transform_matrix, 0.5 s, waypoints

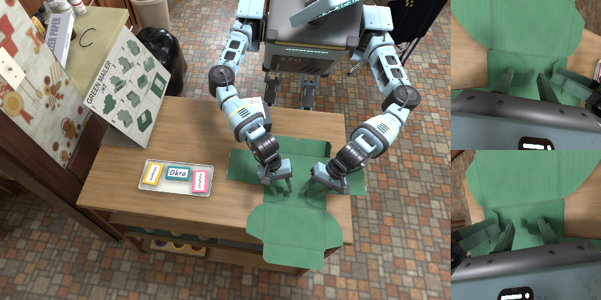R 715 -42 894, 31 42 -86, 15 -91 -39, 48. L 713 58 894, 32 -42 -85, -14 -91 39, 48. Base. Camera 1161 -164 1879, -51 -9 -86, -16 99 -2
right matrix: 0.939 0.153 0.309 0.715 0.011 -0.909 0.416 -0.042 0.345 -0.387 -0.855 0.894; gripper: 0.048
left matrix: 0.936 -0.140 0.324 0.713 0.009 -0.909 -0.418 0.058 0.352 0.394 -0.849 0.894; gripper: 0.048
base: 0.000 0.000 0.000

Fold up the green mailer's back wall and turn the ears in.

right matrix: 0.975 0.053 0.214 0.717 0.020 -0.988 0.153 -0.080 0.220 -0.145 -0.965 0.921
left matrix: 0.975 -0.028 0.219 0.714 0.006 -0.988 -0.153 0.096 0.220 0.150 -0.964 0.921
